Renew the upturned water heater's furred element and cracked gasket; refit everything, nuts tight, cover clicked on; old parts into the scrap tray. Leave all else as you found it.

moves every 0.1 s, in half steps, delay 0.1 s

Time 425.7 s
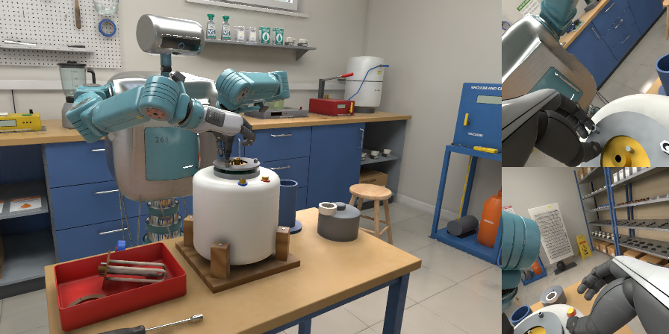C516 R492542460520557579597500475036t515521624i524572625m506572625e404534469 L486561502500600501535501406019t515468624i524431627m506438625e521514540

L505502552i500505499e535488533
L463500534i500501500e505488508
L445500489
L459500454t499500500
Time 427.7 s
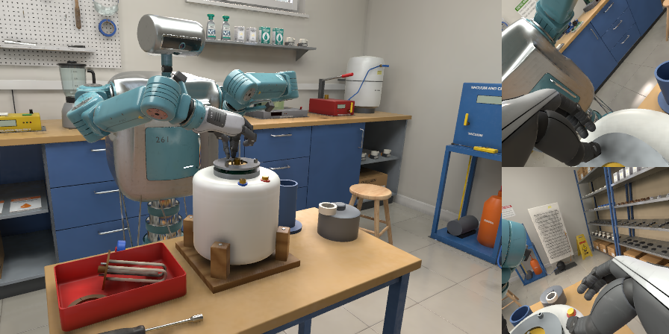C516 R492542460520557579597500475036t515521624i524572625m506572625e404534470 L487561510500600500536500407017t516470625i524438625m506437625e527514545

L499502450t491497499
L541500470t495497499
L555502513
L544502542t501500500
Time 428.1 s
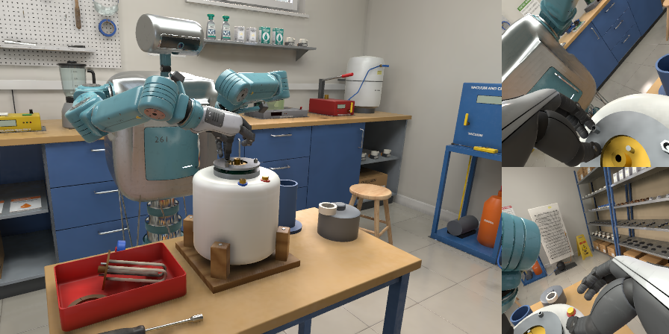C516 R491542460520557579597500475036t515521624i524572625m506572625e404534470 L485561502500600501535501406019t515469624i525431627m506437625e521514539

L507502550t501500500i499504499e535490531
L461500532i500501500
L445498491
L459498454
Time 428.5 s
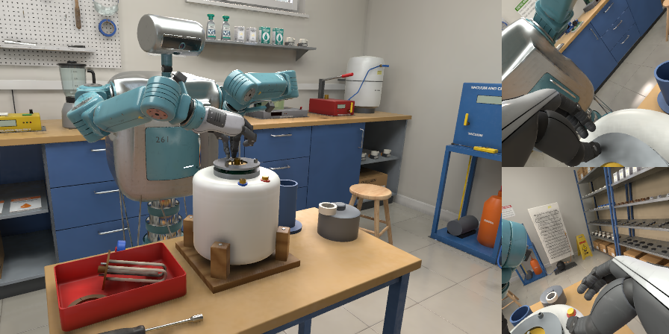C516 R492542460520557579597500475036t515521624i524572625m506572625e404534470 L488561509500600500536500407016t515469624i524438625m506437625e527513545

L499500450t491498499
L539502470t493497499
L555502513t498499500e528496521
L544502542
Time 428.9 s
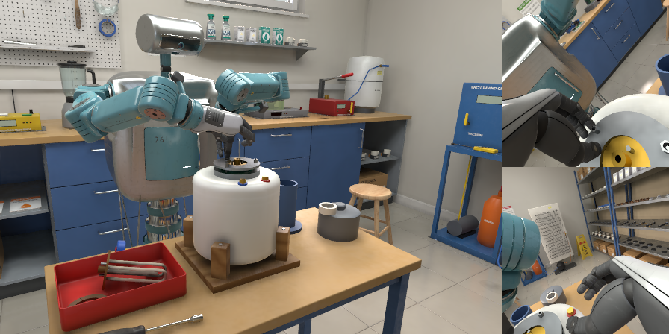C516 R491542460520557579597500475036t515521624i524572625m506572625e404534470 L485561502500600501535501406019t515469624i525432627m506437625e521515539

L505502548t501500500i499503499
L459500530
L445498489
L462500455
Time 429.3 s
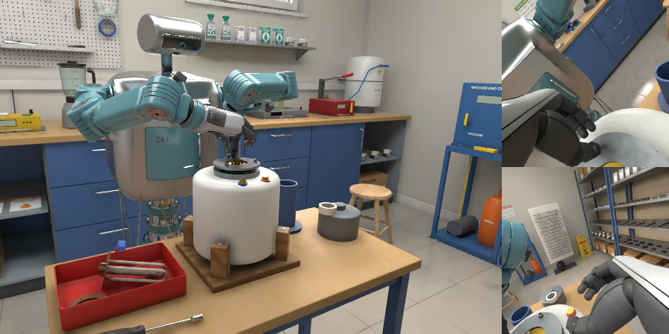C516 R492542460520557579597500475036t515521624i524572625m506572625e404534470 L487561510500600500536500407017t517470625i524438625m506437625e527514544

L500500454t491497499i500499500e465502471
L540500474t495497499e496498498
L553500513t499499500e528496521
L542502538i500506499
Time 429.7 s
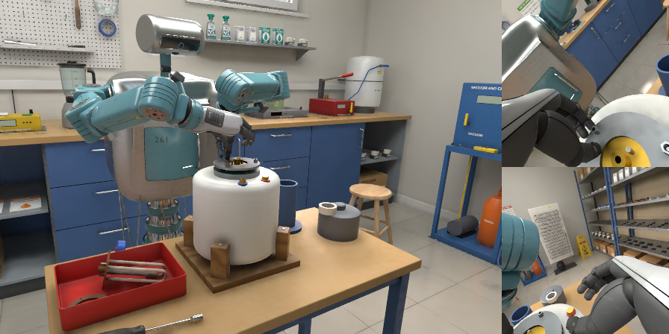C516 R491542460520557579597500475036t515521624i524572625m506572625e404534469 L485561502500600501535501406019t515469624i524433626m506437625e521514540

L502502542
L460500524i500501500
L447498489
L456500460e452498462
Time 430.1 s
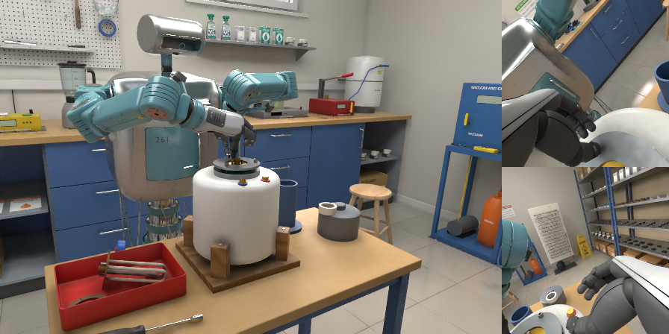C516 R492542460520557579597500475036t515521624i524572625m506572625e404534469 L487561509500600500536500407016t516469625i524438625m506437625e527514544

L468500463t492498499
Lt496497499
Lt499499500
hold
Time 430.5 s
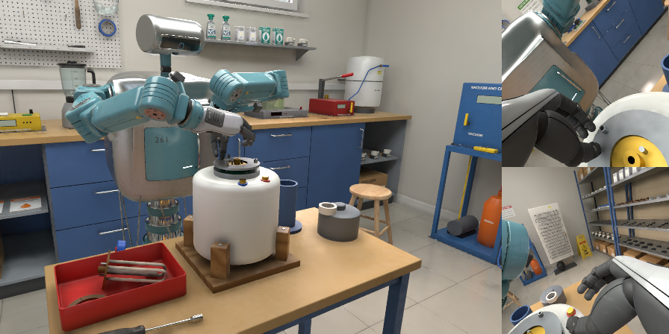C516 R491542460520557579597500475036t515521624i524572625m506572625e404534469 L480561503500600501535501406016t515469624i524438625m506437625e520514539

hold
L529502489
L557504487
L559504512
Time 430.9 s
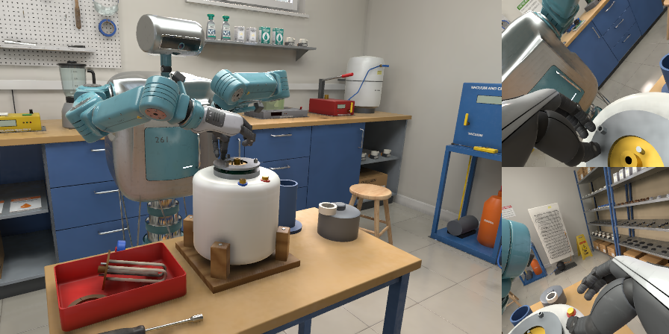C516 R492542460520557579597500475036t515521624i524572625m506572625e404534469 L483561503500600500535500406016t515468624i524438625m506437625e520514539

L540502540
L505502550i500504499e535490533
L461502532i500501500
L445502491t501498500
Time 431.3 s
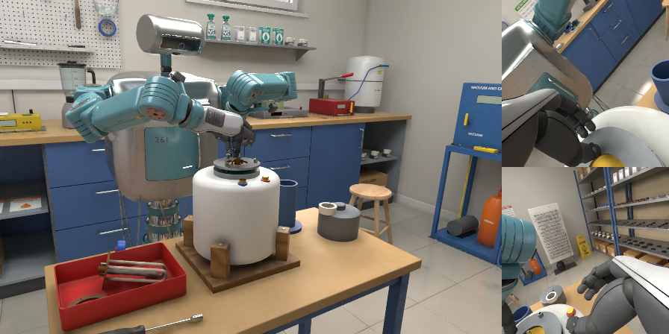C516 R492542460520557579597500475036t515521624i524572625m506572625e404534469 L490562508500600500536500407018t514470625i524438625m506437625e527514545

L456502456t500498499i500499500
L468502461t492497499
L484502483500502500500t493497499
Lt496499499
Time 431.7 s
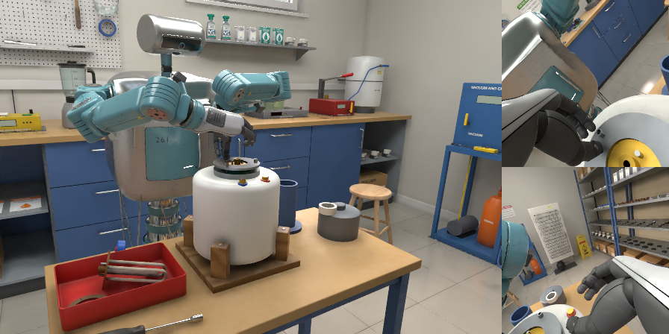C516 R492542460520557579597500475036t515521624i524572625m506572625e404534470 L481562504500600500536500407016t517468624i524438625m506437625e520514539

hold
hold
L527500491
L555500491t501501501e513498509
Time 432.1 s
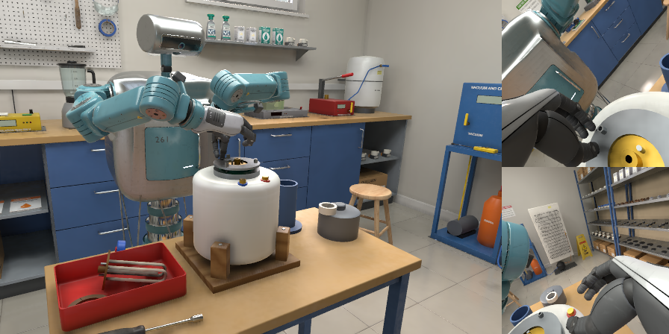C516 R492542460520557579597500475036t515521624i524572625m506572625e404534470 L481562503500600500535500406015t513467623i524438625m506437625e520514539

L558500515e533494527
L542502538t502501501i500505499e546494540
L502502542e531494527
L458500526i500501500m500502499
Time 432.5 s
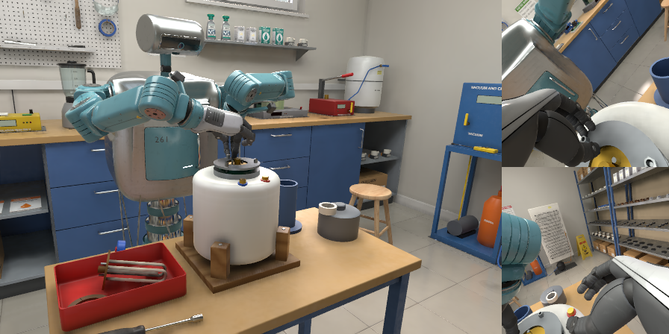C516 R492542460520557579597500475036t515521624i524572625m506572625e404534470 L490562506500600500535500406017t514468624i524437625m506436626e526514544

L443500489m500501500
L450500463t499488498m500501500
L467500467t493486497m500500501
Lt491486497m500499500
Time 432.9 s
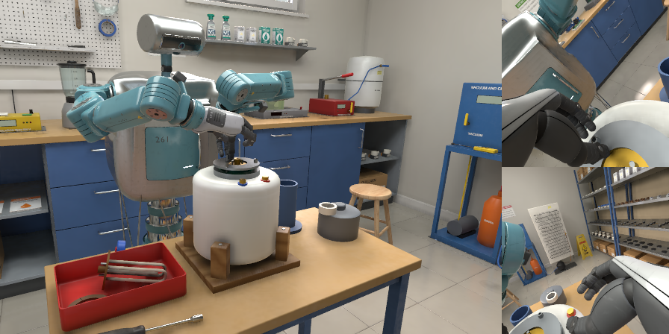C516 R492542460520557579597500475036t515521624i524572625m506572625e404534470 L483562505501600500536499407024t522477626i524438625m506438625e522514541

Lt489486496
Lt487486496
Lt486484495
Rt500499501i500502501 Lt485484495
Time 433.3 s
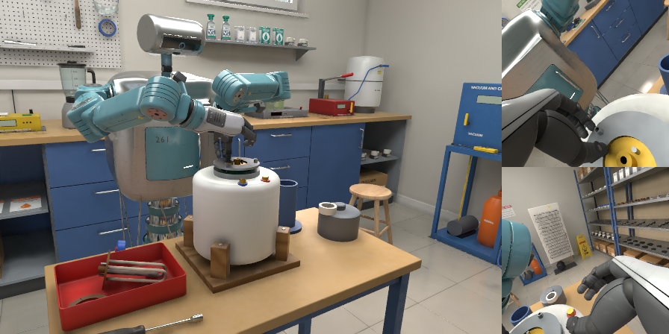C516 R492542460520557579597500475036t515521624i524572625m506572625e404534470 L482562503501600500536500407022t523474625i524436626m506437625e520514539

Rt500492502i500510502m500506501 Lt484483494
Rt500483502i499518502m499514502 Lt484482494i499503499
Rt501474500i498528499m498520502 Lt483481493
Rt501478498i497525497m498524500 Lt483480493
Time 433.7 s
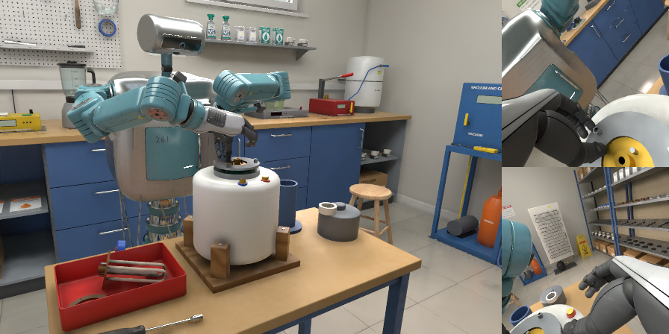C516 R492542460520557579597500475058t515510626i524585628m506581627e404534470 L483562503501600500537499407022t521473625i524436626m506437625e521514539

Rt501485498m498518499 Lt482479492i500504499
Rt500490497m499513498 Lt482478492
Rm500508498 Lt481478491i500505499
Lt481477491
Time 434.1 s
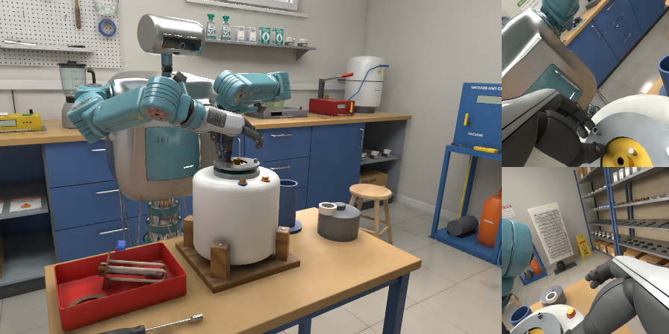C516 R492542460520557579597500475096t516490624i521606624m504603626e404534470 L483562503502600500537499407021t520473625i524436626m506437625e521514540

Rt500499500 Lt481476490
Lt480475489i499506498
Lt480474489
Li499507498
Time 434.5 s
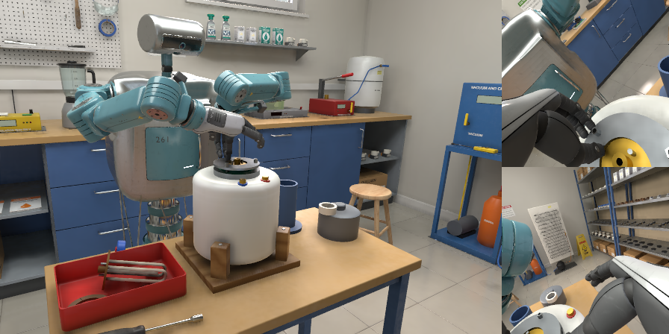C516 R492542460520557579597500475096t515488623i521606624m504606625e404534470 L483562503502600500537500407021t518473625i524436626m506437625e521514540

R489508493496504502500t500504501i500496501m500495500 L478492502t481473488
R467536471487512509500t500509501i500491501m500490500 L478476500
R447564449479522516500t500511501i500488501m500487500 L484460504502498502500t482472488i499508498e494478503
R436574440476526518500t500513500i500488500m500487500 L515462513509472493500t496491496i500503499e511476513
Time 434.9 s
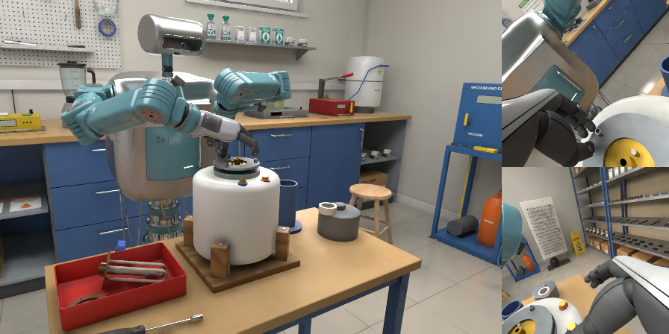C516 R489548456522563574595503469090t516494624i521599626m504600625e401535468 L482559503500600501537500407001t503455618i523441624m506437625e520514539

R444578441476528520500t499512500i500489500m500487500 L552478519519446488500t509514507i501497501e533486529
R450578442476528520500t499512500i500489500m500488500 L566486522523434486500t511519509i501495501
R444580441476526520500t500513500i500488500m500488500e439508492 L562486522523432484500t511516507
R440576439476526520500t500504500i500499500m499500500 L558486523523432484500
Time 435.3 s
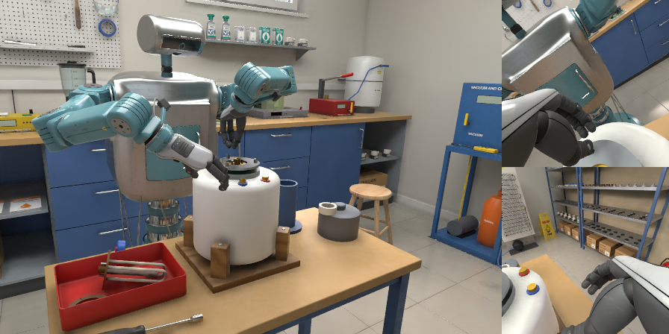C516 R476565443525578557586510450061t515508624i521585626m504584625e385540465 L492554508507599515570506429010t509463622i524439625m506437625e526510544

R444576441476528520500t500499500i501500500m499500500 L562486520523432486500
R448578441476528520500t500502500i500496500m500497500 L562486516523434488500e534494539
R446580441474526521500t500504500i500495500m500495500 L559486508523434490500t501501500e528492538
R444578441474526521500i500495500m500495500 L552488497526434494500e518498524
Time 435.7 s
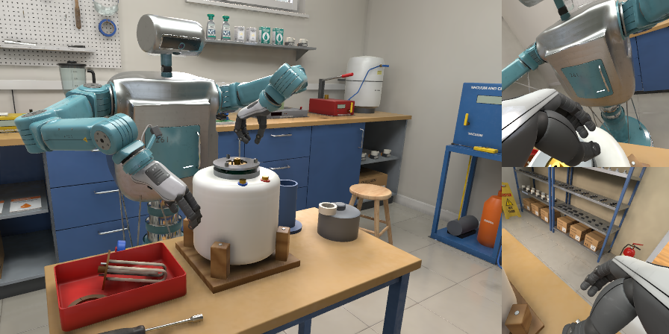C516 R464582430521590538572512432054t515512624i521580626m504581625e375541465 L505551512505594534596506471016t514468624i524438625m506437625e534509553

R446578441476526520500t500502500i500499500m500499500 L549488483526434498500
R448580441476526520500t500505500i500496500m500498500 L543488466524434504500
R446580441476528520500t500499500i500499500m501500500 L538490454523434510500e503540488
R446580441474528521500t500501500 L531490445523434514500e498552480
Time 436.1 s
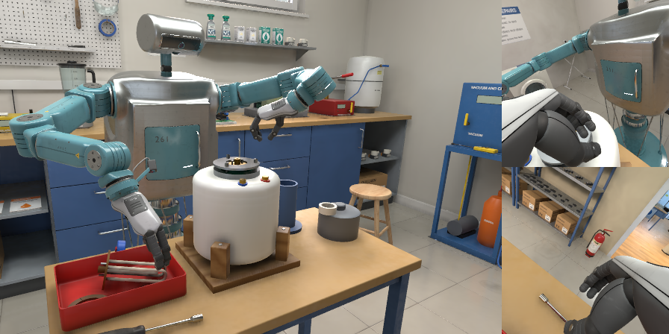C516 R452599417512598518556508418045t515517624i521576626m504578625e370544466 L514548508484586548597507521016t515469624i524438625m506437625e537511556

R450582444476526518500 L528492439524434516500e490550479
R462584455481520516500 L528490437522434516500e488542477
R473574470487514511500m499500500 L528490437522432516500e493534485
R487544485 L526492437522432516500e502528496
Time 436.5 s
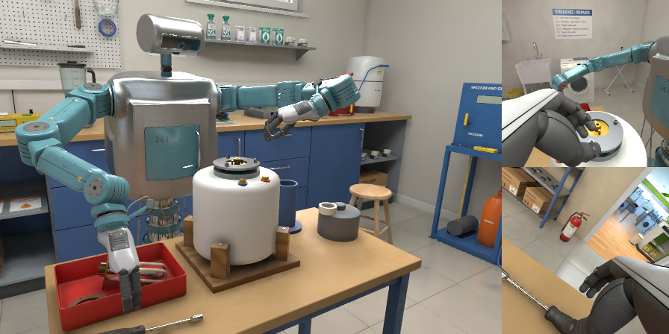C516 R442616406501600503541502409046t515516624i521577626m505578625e372549467 L518545495451574546575509566016t515469624i524438625m506437625e535521551

R495514494496502502500 L526492439522432516500e513522511
L527490441522432518500e524520524
L523490450520440516500e527516530
L513494469511466509500
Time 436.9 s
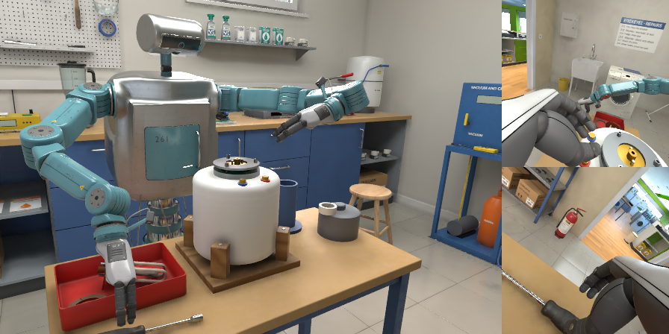C516 R440620404500600500539500408046t515516624i521577626m504578625e373552467 L522543481424559526534502594016t515469624i524438625m506437625e537526553

hold
hold
hold
R500536500500492500500
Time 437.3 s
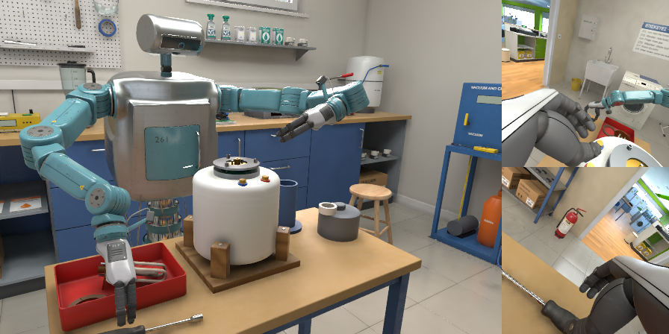C516 R440620404500600500539500408046t515516624i521577626m504578625e373552467 L523542478420557521525500597016t515469624i524438625m506437625e539527555

R498570500500488500500
R498578502500490500500
R500558500
R500532500
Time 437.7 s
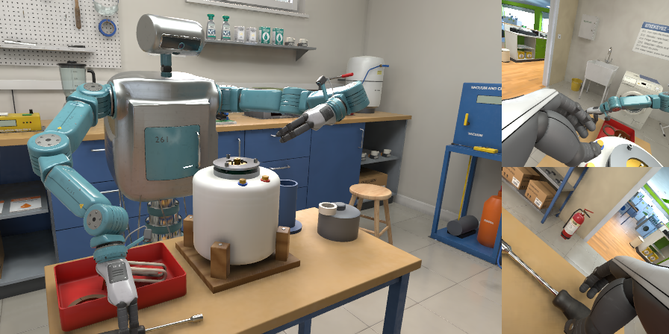C516 R440632405500600500545500411046t515516624i521577626m504578625e376557469 L523542478420557521525500597016t515469624i524438625m506437625e539527555

R500510500
hold
Rt500503500i500496500m500497500
Rt500505500i500494500m500495500
hold
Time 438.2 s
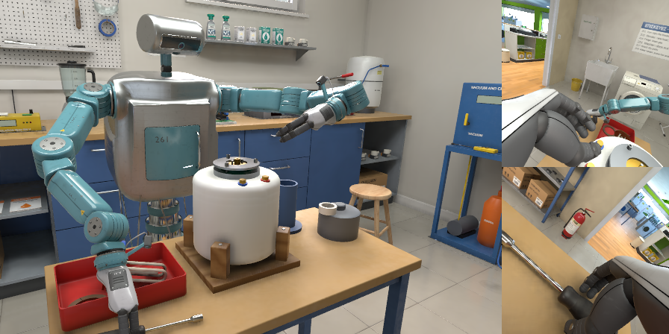C516 R440635405500600500545500411045t515517624i521576626m504577625e378559470 L523542478421557521525500597016t515469624i524438625m506437625e539527555

Rt500504500i500494500m500495500
Rt500504500i500494500m500495500
Rt500504500i500494500m500495500
Rt500504500i500494500m500495500
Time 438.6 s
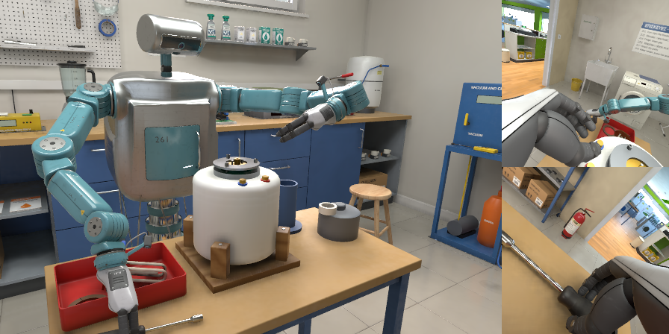C516 R440635404500600500545500411033t515522624i521569626m504571625e378559470 L523542478421557521525500597016t515469624i524438625m506437625e539527555

Rt500505500i500494500m500495500
Rt500500499i500498500m500495500
Rt500505499i500495499m500499500
Rt501517496i499489496m500496498
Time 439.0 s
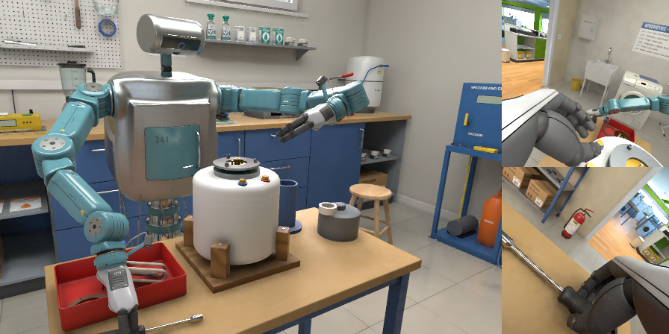C516 R440635404500600500545500411026t515524625i521564626m504566626e378559470 L523542478421557521525500597016t515469624i524438625m506437625e539527555

Rt502528492i499483494m501494497
R500498500t503530490i499482493m501492496
R500480500t503529490i499480493m501490497
R500464500i499480492m500490496
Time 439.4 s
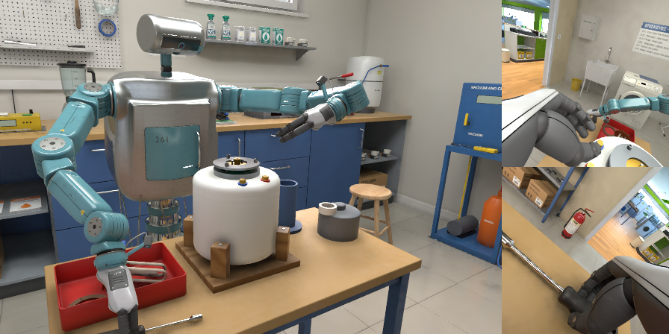C516 R440635405500600500545500411023t515526624i521563626m504566625e378559470 L523542478421557521525500597016t515469624i524438625m506437625e539527555

R500472500
R500488500
hold
hold
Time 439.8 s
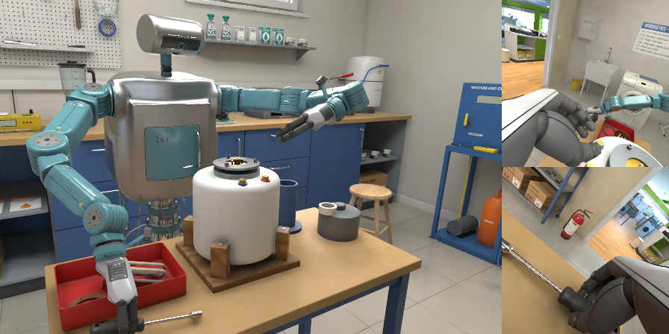C516 R440630405500600500545500411022t515527624i521563626m504566625e376557469 L523542478421557521525500597016t515469624i524438625m506437625e539527555

hold
Lt500501500i500498501
Lt500510502i500487503m500493502
Lt500525502i499472503m500479503
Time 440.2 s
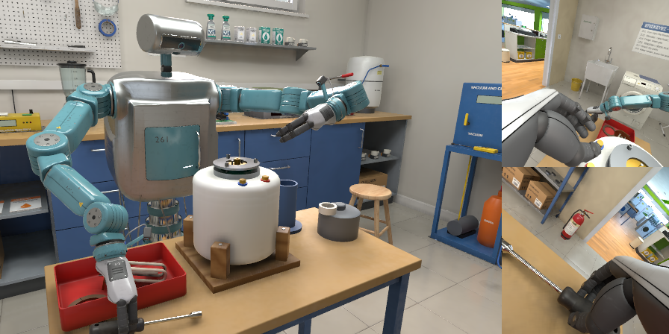C516 R440630404500600500545500411022t515526624i521563626m504566625e376557469 L523542478421557521525500597017t515469624i524437625m506437625e539527555

Lt500537500i498464500m499467502
Lt500535497i497469496m498468500
Lm498475497
hold
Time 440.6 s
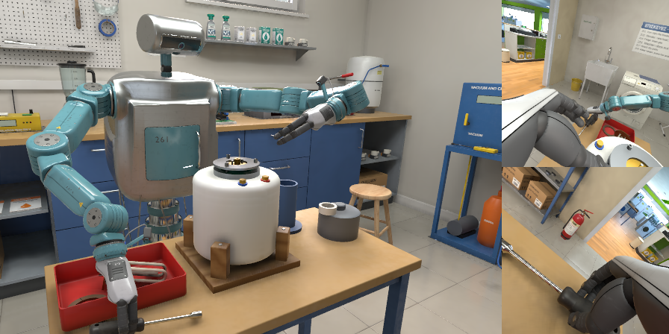C516 R440630404500600500545500411022t515526624i521563626m504566625e376557469 L523542478421557521525500597082t515502626i522402627m506407628e539527555

hold
hold
R507466513494486503500e481476490 L470458503488516481500t500495501i500509501m500505500
R517432529487468507500 L438416504474532464500t500489501i500515501m500511500
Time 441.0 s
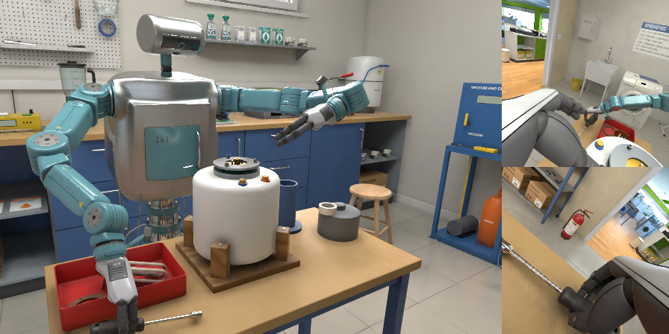C516 R440630404500600500545500411022t515526624i521563626m504566625e376557469 L523542478421557521525500597096t515512623i521394624m504394625e539527555

R522414544481452512500 L422396505468538455500t500487501i500515501m500512500
R525418552477442516500 L424400507468538457500t500487500i500512500m500512500
R529418555474438519500 L426400507470540457500t500488500i500512500m500512500
R530418557474438519500e483476494 L424400507470540457500t500487500i500511500m500512500e452416480
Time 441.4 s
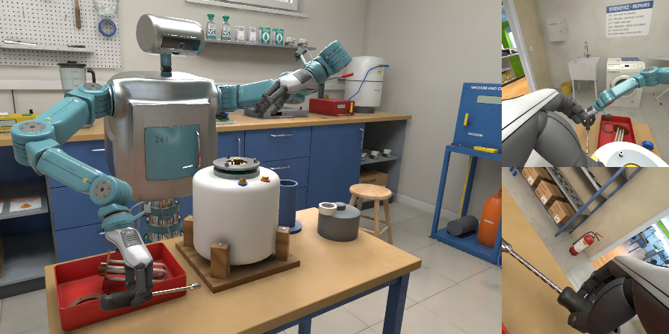C516 R444614412493599486571495429022t515526624i521563626m504566625e367548467 L510524480446581523550509586075t515499624i521411626m504406625e535514553

R528418558473438517500e479450494 L423400509468540457500t500487500i500505500m500512500e442414483
R528418558475436512500 L423402511468540457500t500495500i500505500m500505500e434416484
R525418556473436511500 L425404511470538457500t500497500m500505500e422420485
R525420556473438507500 L429412509472536460500t500502500i500501500m500501500e416426488
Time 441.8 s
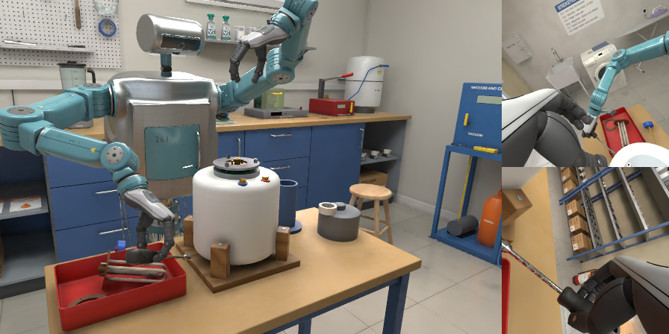C516 R451596423493592463595495469022t515526624i521563626m504566625e362538466 L496504482480597512575507565050t515485624i521420626m505420625e523496549

R523418556472438499500 L454444506482524476500t500497500i500502500m500502500
R523420554471438495500 L484480504t500499500i500501500m500502500
R525422554471438493500 Lt500498500i500502500m500501500
R525420552471436489500 Lt500494499i500505499m500503499
